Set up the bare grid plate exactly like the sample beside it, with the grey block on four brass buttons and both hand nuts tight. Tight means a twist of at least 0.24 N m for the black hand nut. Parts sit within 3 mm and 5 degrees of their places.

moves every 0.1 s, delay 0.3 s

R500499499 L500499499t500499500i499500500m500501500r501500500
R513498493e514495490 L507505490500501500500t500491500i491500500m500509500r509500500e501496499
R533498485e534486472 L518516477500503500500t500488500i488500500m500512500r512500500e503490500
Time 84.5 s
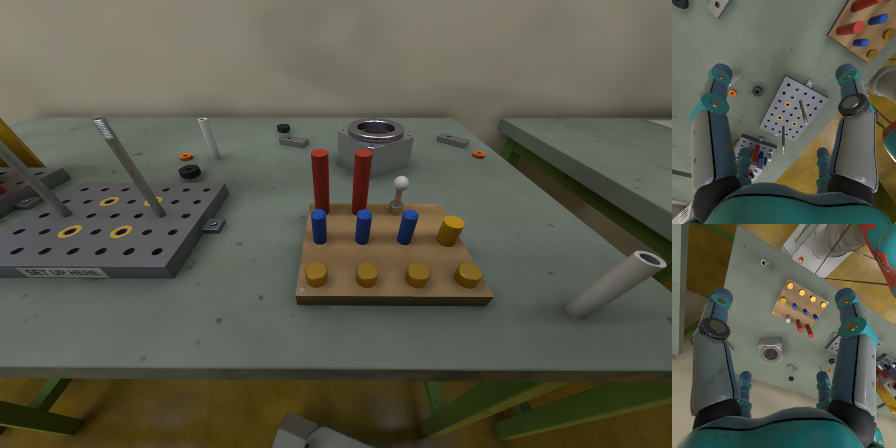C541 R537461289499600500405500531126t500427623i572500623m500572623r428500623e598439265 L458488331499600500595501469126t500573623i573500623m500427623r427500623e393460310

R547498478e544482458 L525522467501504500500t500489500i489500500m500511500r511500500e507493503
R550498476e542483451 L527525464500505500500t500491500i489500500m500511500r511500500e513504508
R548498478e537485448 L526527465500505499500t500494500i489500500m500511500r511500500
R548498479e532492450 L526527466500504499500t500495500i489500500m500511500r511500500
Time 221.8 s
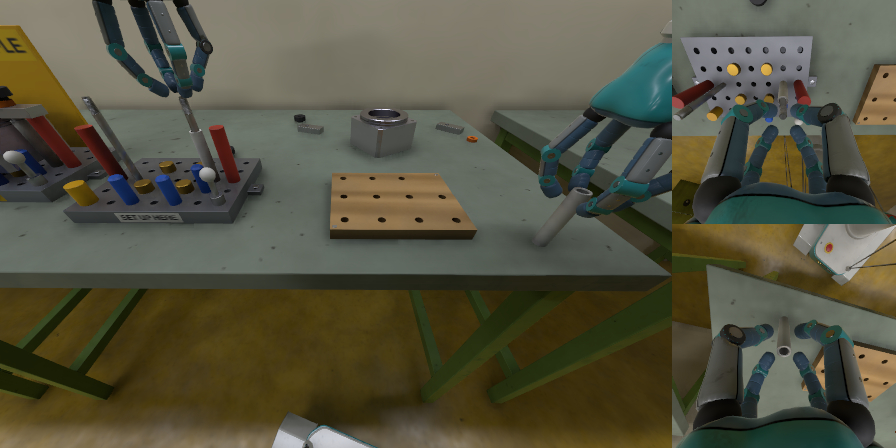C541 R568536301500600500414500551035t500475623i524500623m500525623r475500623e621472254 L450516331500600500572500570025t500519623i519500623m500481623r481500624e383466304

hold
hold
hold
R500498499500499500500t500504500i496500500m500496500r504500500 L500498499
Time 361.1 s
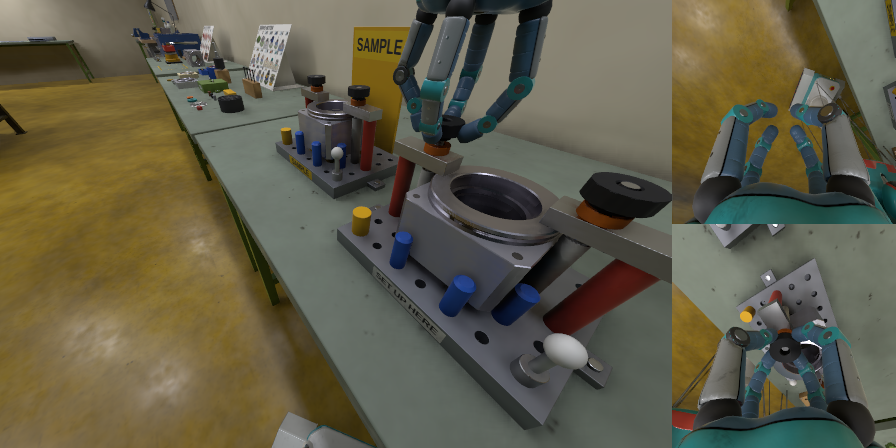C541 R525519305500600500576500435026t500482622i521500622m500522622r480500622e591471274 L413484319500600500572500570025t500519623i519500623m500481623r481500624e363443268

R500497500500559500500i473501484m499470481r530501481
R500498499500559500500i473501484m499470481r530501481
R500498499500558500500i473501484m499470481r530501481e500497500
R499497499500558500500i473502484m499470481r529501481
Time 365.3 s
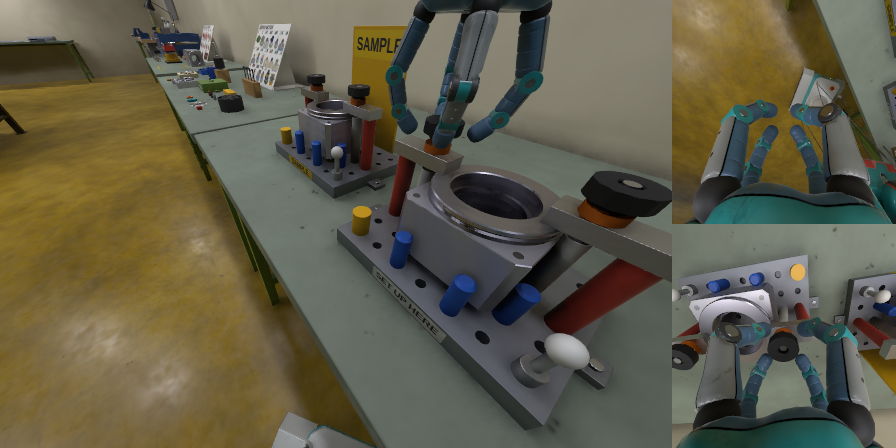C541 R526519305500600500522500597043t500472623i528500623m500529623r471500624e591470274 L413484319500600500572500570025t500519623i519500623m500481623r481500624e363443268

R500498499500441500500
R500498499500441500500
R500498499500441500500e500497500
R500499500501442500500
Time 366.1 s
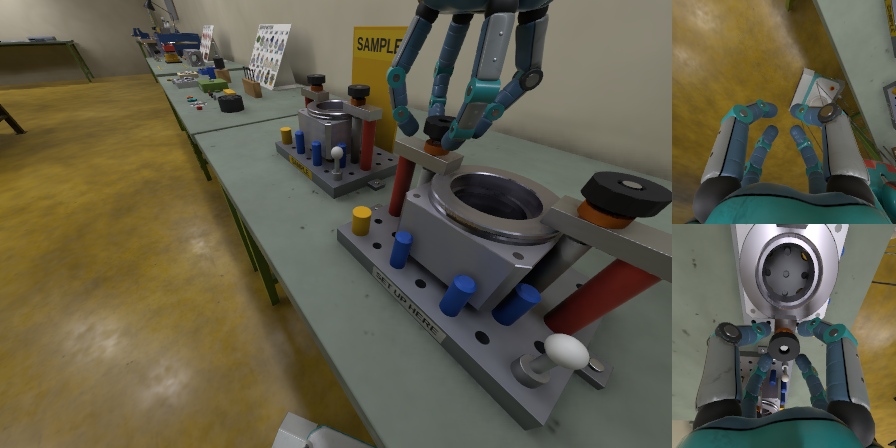C541 R526519305500600500400500501043t500472623i528500623m500529623r472500623e591470274 L413484319500600500572500570025t500519623i519500623m500481623r481500624e363443268

R500498499500442500500
R500498499500441500500
R500498500500441500500e500497500
R500498500500442500500
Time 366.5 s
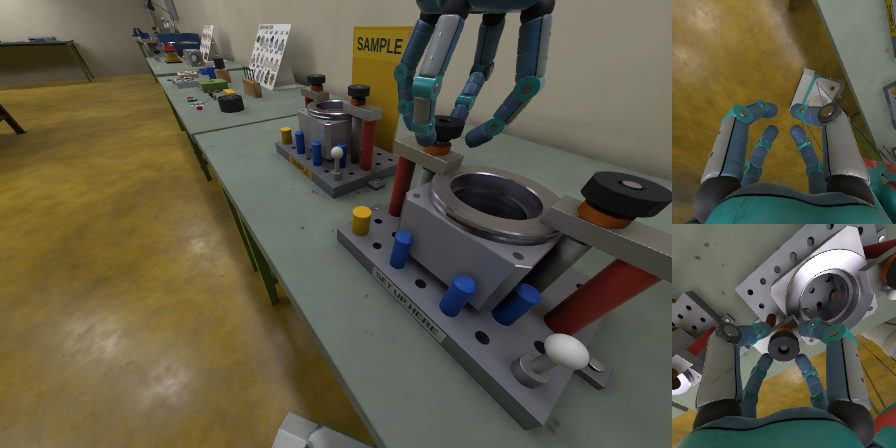C541 R526519305500600500436500423043t500472623i528500623m500529623r472500623e591470274 L413484319500600500572500570025t500519623i519500623m500481623r481500624e363443268

R500498499500442500500
R500499499500441500500
R500498499500445501500
R500498499500466501500
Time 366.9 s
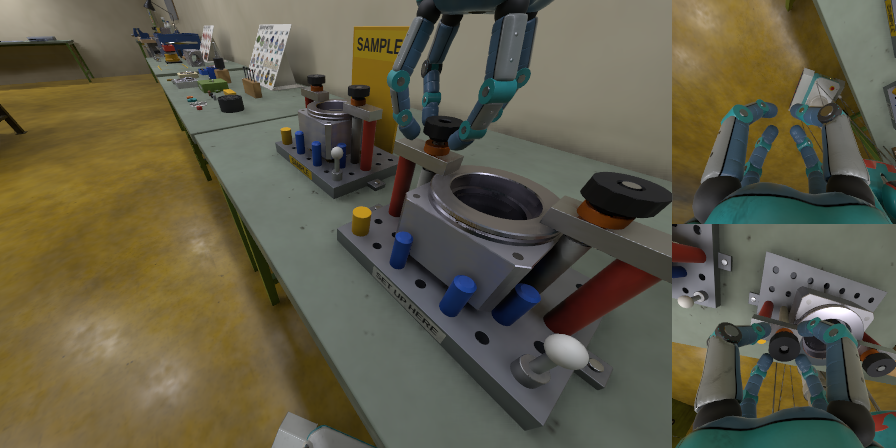C541 R526519305500600500519500402043t500472623i528500623m500529623r472500623e591470274 L413484319500600500572500570025t500519623i519500623m500481623r481500624e363443268

hold
hold
hold
Rt500504501i494500500m500496501r506500500
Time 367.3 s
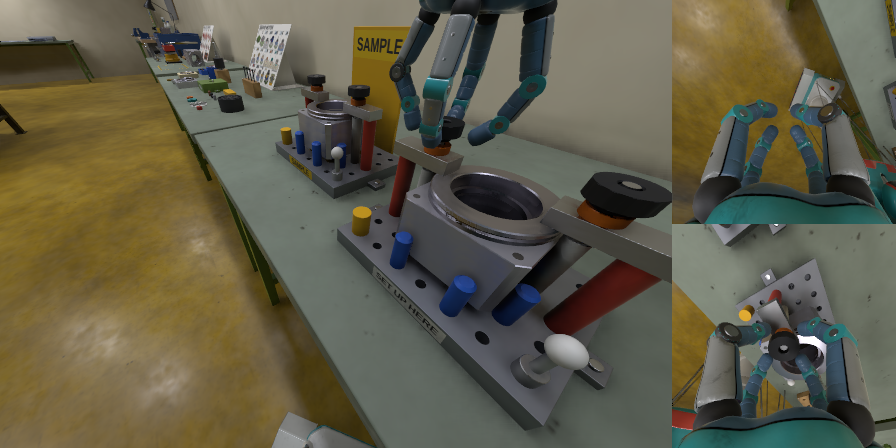C541 R526519305500600500580500440043t500472623i528500623m500529623r472500623e591470274 L413484319500600500572500570025t500519623i519500623m500481623r481500624e363443268

R500498500500502500500
R500498500500503500500t500504500m500495500
R499498499500508500500t500505500i494500500m500494500r506500500
R499498499500527499500t500506500i494500500m500494500r506500500
R500499499500547499500i494500500m500494500r506500500e500497500
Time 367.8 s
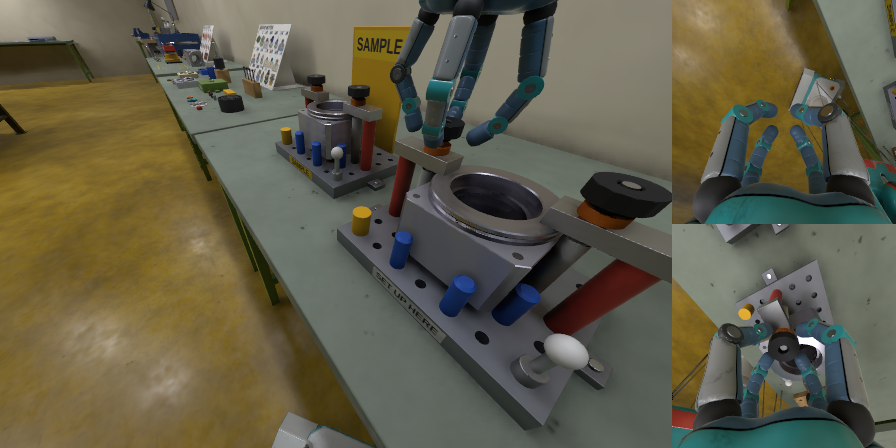C541 R526519305500600500580500440038t500475623i525500623m500527624r475500624e591470274 L413484319500600500572500570025t500519623i519500623m500481623r481500624e363443268

R500499499500557500500t500500499i499500499m500496499r501500499
R500499499500559500500t500509496i486500493m500487494r514500493
R500499499500559500500t500517490i474500485m500476486r526500485
R500498500500558500500t500524487i467500479m500469480r533500479
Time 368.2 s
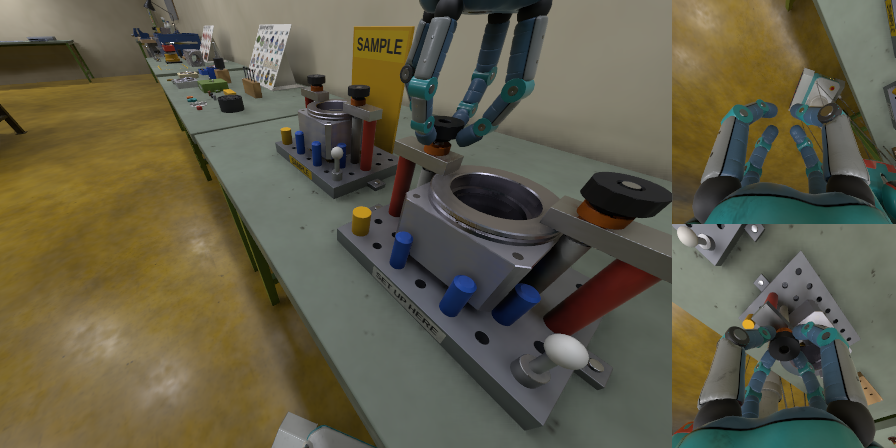C541 R526519305500600500551500414030t500479624i522500624m500522624r479500624e591470274 L413484319500600500572500570025t500519623i519500623m500481623r481500624e363443268

R500498499500558500500e500499500
R500498499500559500500t500522488
R500498499500559500500
R500498499500559500500e500499500
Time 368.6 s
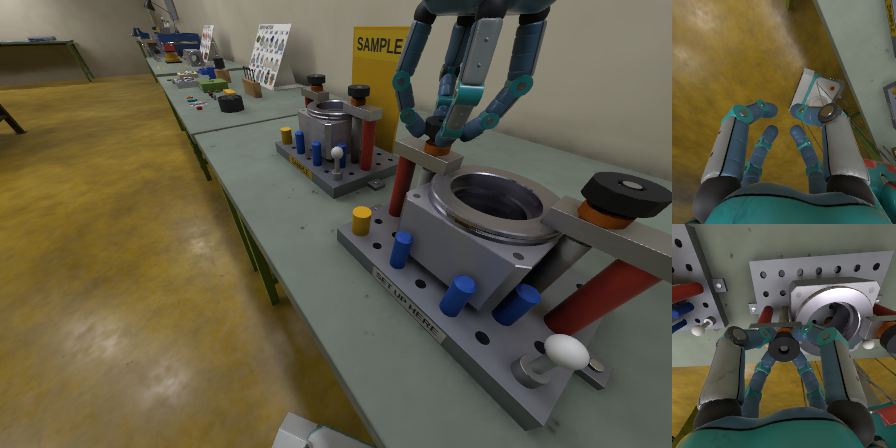C541 R526520305500600500465500406027t500480623i520500623m500520623r480500623e591471274 L413484319500600500572500570025t500519623i519500623m500481623r481500624e363443268

R500498499500559500500
R500498499500558500500
R500498499500558500500
R500498499500559500500e498497501
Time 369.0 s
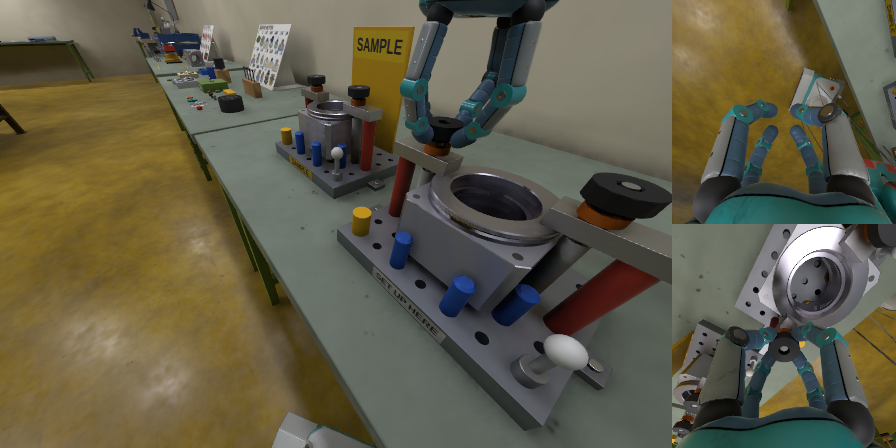C541 R526520305500600500405500468026t500480623i520500623m500520623r480500623e591470274 L413485319500600500572500570025t500519623i519500623m500481623r481500624e363443268

R500498499500559500500
R500498499500558500500
R500498499500558500500
R500498499500559500500
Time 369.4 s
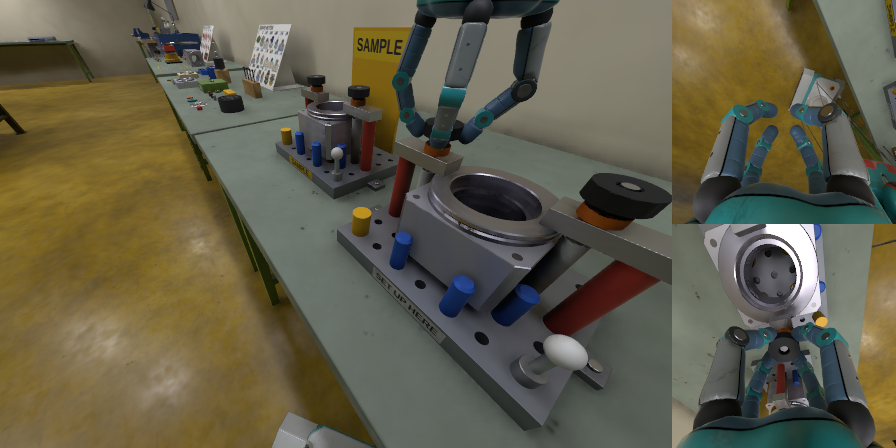C541 R526520305500600500416500554026t500480623i520500623m500520623r480500623e591470274 L413485319500600500572500570025t500519623i519500623m500481623r481500624e363443268

R500498499500559500500e500497500
R500498499500559500500
R500498499500559500500
R500498499500558500500
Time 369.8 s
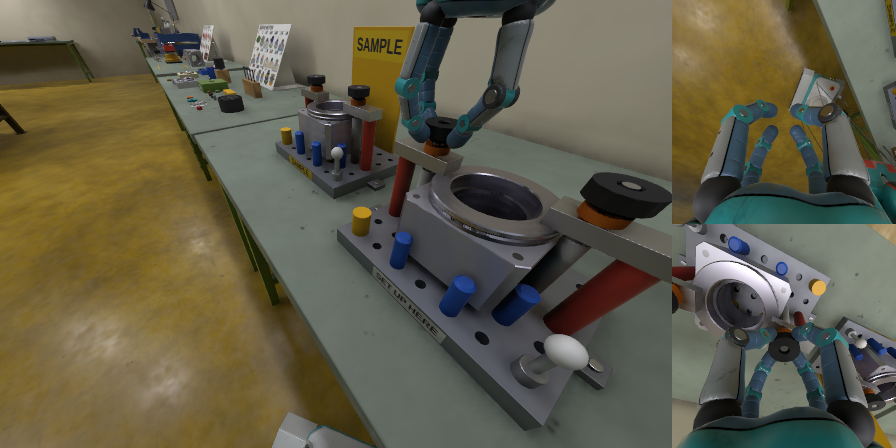C541 R526520305500600500488500599026t500480623i520500623m500520623r480500623e591471274 L413484319500600500572500570025t500519623i519500623m500481623r481500624e363443268

R500498500500558500500
R500498500501559500500e501498500
R500498499501559500500
R500497500500555500500
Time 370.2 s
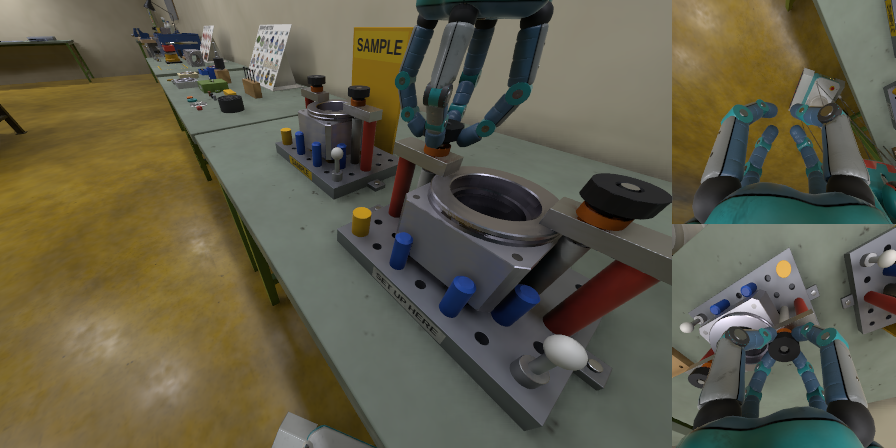C541 R526520305500600499570500572026t500480623i520500623m500520623r480500623e591471274 L413485319500600500572500570025t500519623i519500623m500481623r481500624e363443268

R500498500500534500500
hold
hold
R500498499500500500500
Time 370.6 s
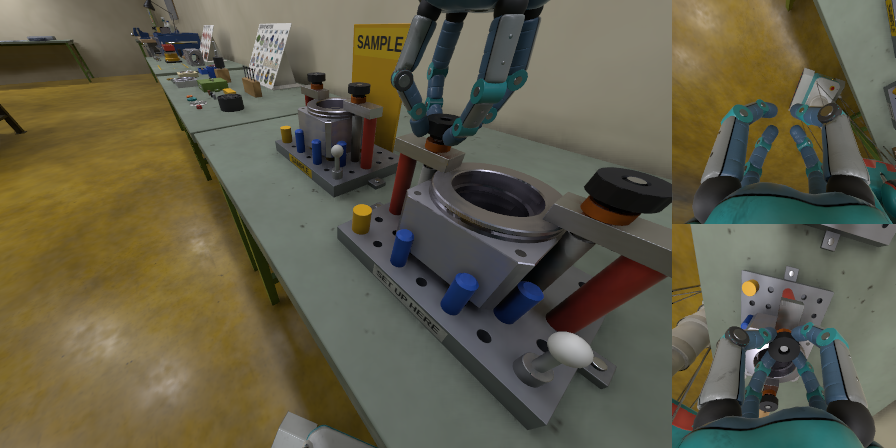C541 R526519305500600500600500493026t500480623i520500623m500520623r480500623e591470274 L413484319500600500572500570025t500519623i519500623m500481623r481500624e363443268

hold
Rt500517491i475500486m500476487r525500486
Rt500506498i491500497m500491497r509500497
R500498500500499500500t500499500i501500500m500501500r499500500
R500498500500497500500t500498500i502500500m500502500r498500500
R500498499500492500500t500497500i503500500m500503500r497500500
R500498499500472500500t500496499i504500499m500504499r497500499
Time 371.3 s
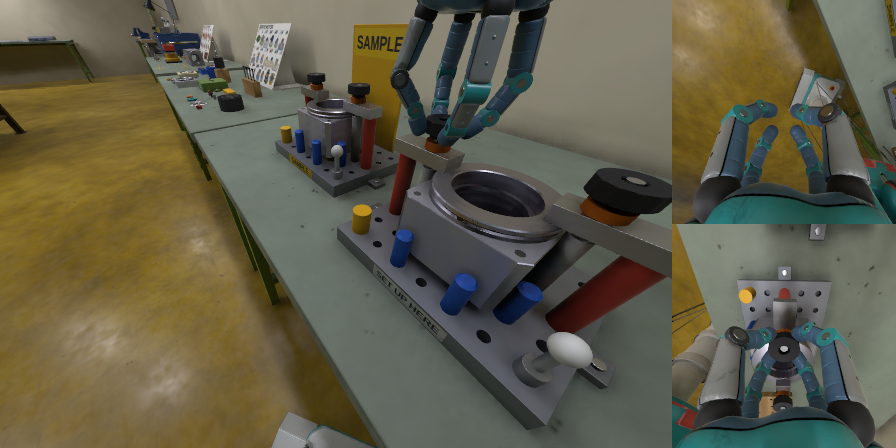C541 R526519305500600500599500483027t500480623i521500623m500520623r480500623e591470274 L413484319500600500572500570025t500519623i519500623m500481623r481500624e363443268

R500498499500452500500t500494500i506500500m500506500r493500500
R499498499500444500500t500496500i505500500m500505500r495500500
R499498500500442500500i503500500e500497500
R500498500500441500500
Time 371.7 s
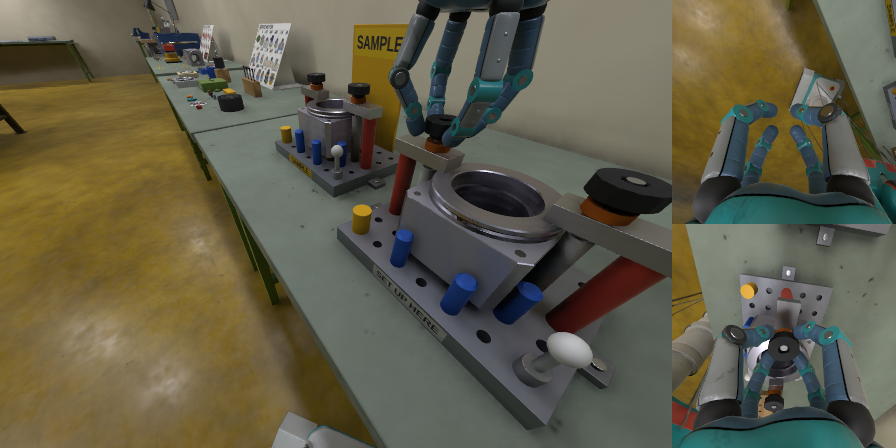C541 R526519305500600500600500504034t500476623i524500623m500523623r477500624e591470274 L413484319500600500572500570025t500519623i519500623m500481623r481500624e363443268

R500498499500441500500
R500498499500441500500
R499498499500441500500
R499498499500442500500
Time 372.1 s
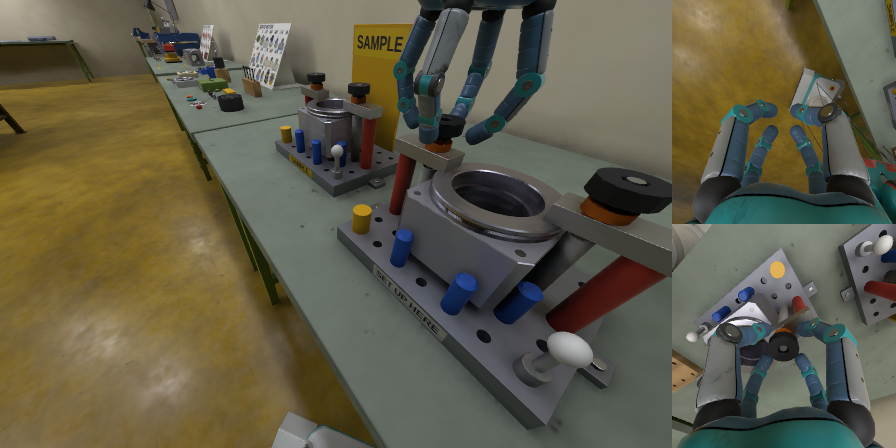C541 R526519305500600500562500579042t500472623i528500623m500528623r472500623e591469274 L413484319500600500572500570025t500519623i519500623m500481623r481500624e363443268

R500498500500442500500
R500498500500441500500e500496500
R500498499500441500500
R500498499500442500500
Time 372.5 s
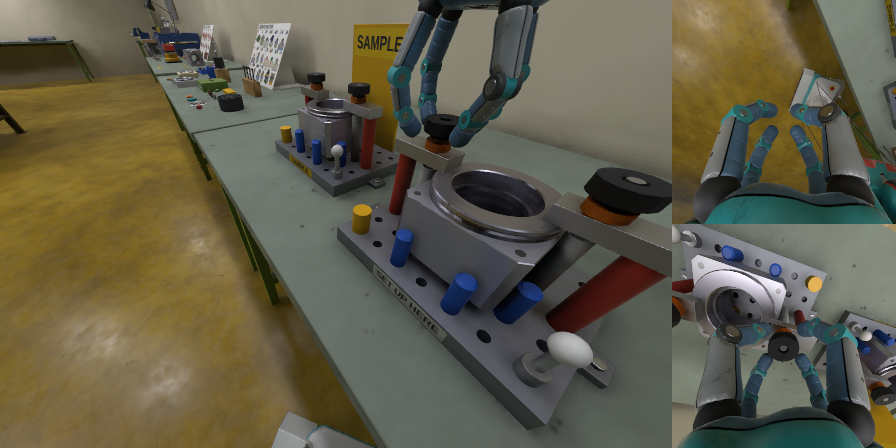C541 R525519305500600500477500597042t500472623i528500623m500528623r472500624e591470274 L413484319500600500572500570025t500519623i519500623m500481623r481500624e363443268

R500499499500441500500
R500499499500441500500
R499498499500442500500
R499498499500442500500
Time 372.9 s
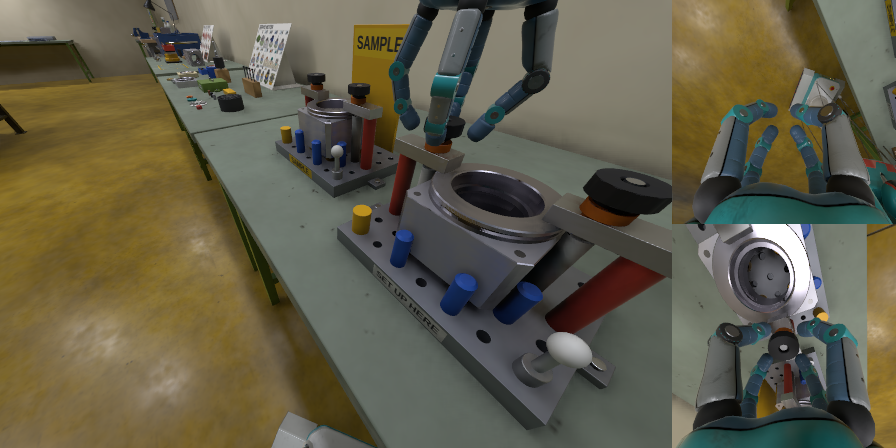C541 R526519305500600500410500544042t500472623i528500623m500528623r472500624e591469274 L413484319500600500572500570025t500519623i519500623m500481623r481500624e363443268

R500498500501441500500
R500498500501441500500e500496500
R500498499500442500500
R500498499500442500500
